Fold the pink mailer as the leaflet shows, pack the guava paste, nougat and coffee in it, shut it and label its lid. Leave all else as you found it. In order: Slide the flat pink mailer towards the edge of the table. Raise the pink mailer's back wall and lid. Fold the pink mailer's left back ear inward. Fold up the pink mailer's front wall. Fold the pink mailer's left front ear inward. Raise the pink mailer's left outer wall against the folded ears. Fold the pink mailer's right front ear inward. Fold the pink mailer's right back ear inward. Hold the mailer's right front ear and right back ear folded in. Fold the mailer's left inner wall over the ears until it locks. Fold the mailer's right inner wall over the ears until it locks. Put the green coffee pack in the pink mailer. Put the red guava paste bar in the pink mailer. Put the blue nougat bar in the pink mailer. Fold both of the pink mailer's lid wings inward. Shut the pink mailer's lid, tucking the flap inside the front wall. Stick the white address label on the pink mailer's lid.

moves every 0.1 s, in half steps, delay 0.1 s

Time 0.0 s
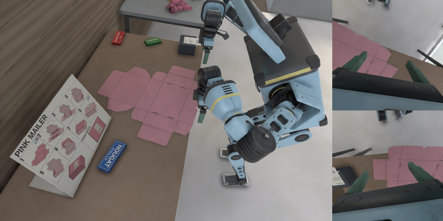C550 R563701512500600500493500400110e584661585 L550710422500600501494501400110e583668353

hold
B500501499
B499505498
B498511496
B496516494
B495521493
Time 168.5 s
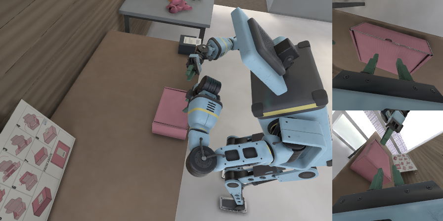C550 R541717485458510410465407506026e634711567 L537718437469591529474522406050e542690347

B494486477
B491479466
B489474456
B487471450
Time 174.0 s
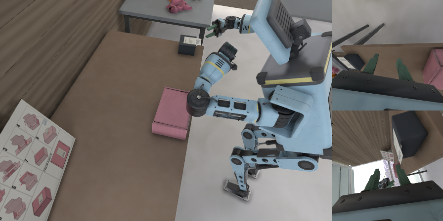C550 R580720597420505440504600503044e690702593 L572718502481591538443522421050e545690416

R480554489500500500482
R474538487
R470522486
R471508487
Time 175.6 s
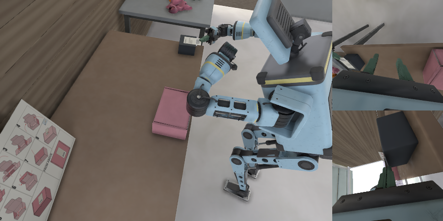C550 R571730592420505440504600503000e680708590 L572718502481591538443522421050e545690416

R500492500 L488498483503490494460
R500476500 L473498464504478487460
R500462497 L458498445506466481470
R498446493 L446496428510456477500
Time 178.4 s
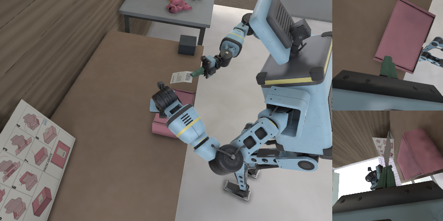C550 R543706473417513446511599507000e632683568 L509714420502591542600500495000e563690349

R479530402501502499500
R481528412
R485522428501502499500
R490514452
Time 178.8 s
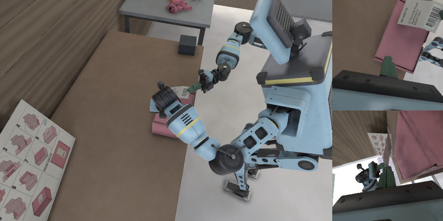C550 R539712453416514447512599507000e620687551 L509714420502591542600500495000e564689349

R496506475
R500502492
hold
hold
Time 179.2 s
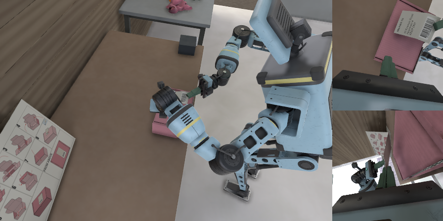C550 R538713448416514447512599508000e616689544 L509714420502591542600500495000e564689349

hold
hold
L501500499
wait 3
R497508500
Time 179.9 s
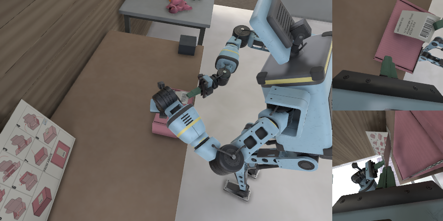C550 R538713448416515447512599508000e617689544 L509714420502591542600500495000e564689349

R497518500 L502500504
R499530499e500520497 L505506518
R499540501e500526497 L510510536
R503542500500500497500e501524499 L515516560
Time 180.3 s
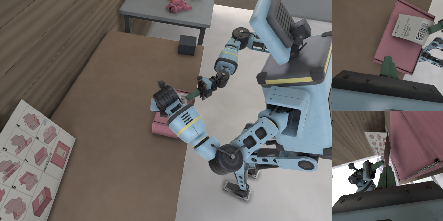C550 R537718448416515447512599508000e616692544 L510715423502591542600500495000e563690350

R504534498501500496500e501516499 L519520577
R504522498504500496500e500506497 L523522584
R504516498e498502496 L523526581
L518530571
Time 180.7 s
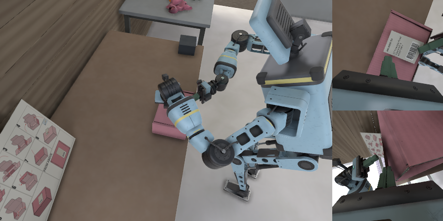C550 R538725448417518448515598510000e617696543 L515719440502591542600500495000e558693356

R501502501 L515536557
R500500500 L510536534e493508513
L503530514
L500518503
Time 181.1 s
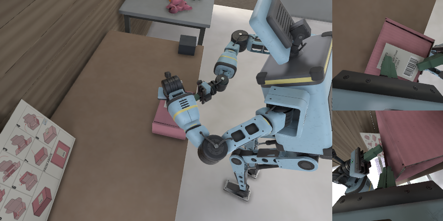C550 R538726448417518448515598510000e617696543 L517727450502591542600500495000e555696363

R500500500500500500513 L501514501
L501516501
R500500500
hold
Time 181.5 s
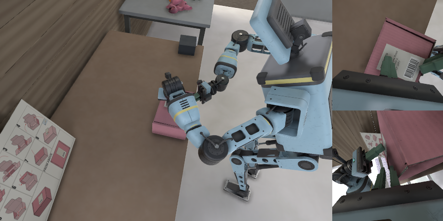C550 R538725448417517448515598509012e616695543 L517727450501591542600501496000e555696362

R503504500
R510500504
R520496508
R533496514
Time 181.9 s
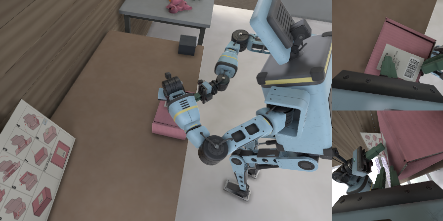C550 R540725448417518448515598510013e617695544 L517727450501591542600501496000e555696362

R546494521 L500512500
R562484525 L503502500
R572470528e522466544 L506490500499500499528
R572452528e523454543 L520482496
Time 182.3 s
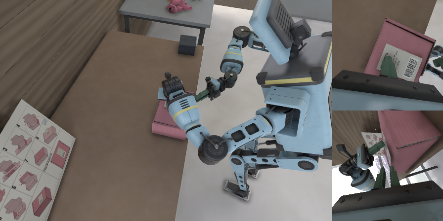C550 R552722453417518448515598509013e620694551 L518727450502591542600500496000e555696363

R568442527500500500540 L535480492
R553446519501500499540 L546488488
R537456513501500499540 L548496487
R519474506500500500534 L541502489
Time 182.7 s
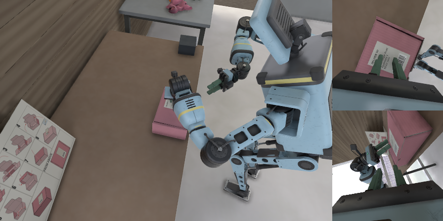C550 R565710458417518448516598510039e625684559 L526723449502591542600500496028e557694359

L531508493
L517516497
L506524500
L501524499
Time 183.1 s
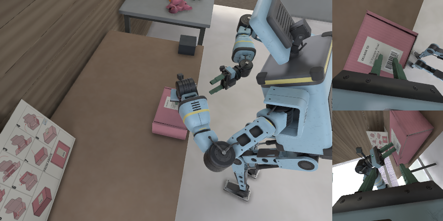C550 R566708458417518448515598510065e626681561 L531726447502591542600500496028e560694355

L500518500
L500516500
hold
hold
hold
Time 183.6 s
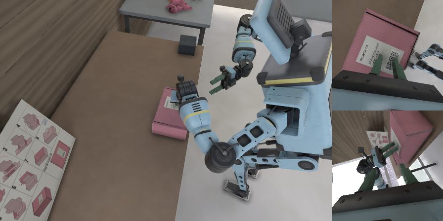C550 R567708458417518448515598510065e626681561 L531727447500591543600502496028e560695354

hold
R496500502
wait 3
L500510500
L500502500
L500482497
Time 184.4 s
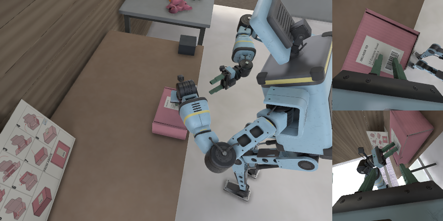C550 R566708458417518448515598510065e626681561 L531727447501591542600501496028e560695354

L498458496501500499472
L497438492
L497434489
L497450492
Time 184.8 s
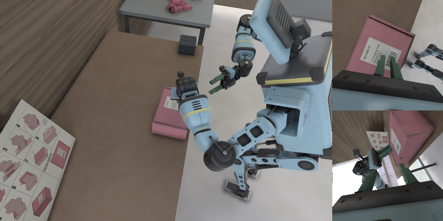C550 R566708458417518448515598510065e626681561 L531719446502590543600500496008e559693355

L498472496
L500488497
hold
hold
